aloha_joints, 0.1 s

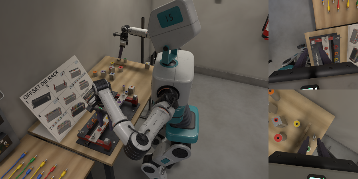R joints 84 67 -81 54 -87 79 -27, 541 -587 59, 24 6 -97, 23 -97 -1, 36. L joints 126 76 -102 123 -70 104 -53, 336 335 192, 0 0 -100, 98 -19 0, 49. Torso joints 312. Base. Camera 28 982 1004, 18 -75 -63, -97 -23 -1
[2.195, 1.330, -1.774, 2.139, -1.225, 1.824, -0.926, 0.38, 1.466, 1.161, -1.416, 0.944, -1.524, 1.375, -0.463, 0.28, 0.312, 0.000, 0.000, 0.000]

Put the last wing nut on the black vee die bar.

[2.194, 1.330, -1.774, 2.137, -1.223, 1.824, -0.928, 0.38, 1.464, 1.159, -1.415, 0.942, -1.528, 1.364, -0.448, 0.28, 0.312, 0.000, 0.000, 0.000]
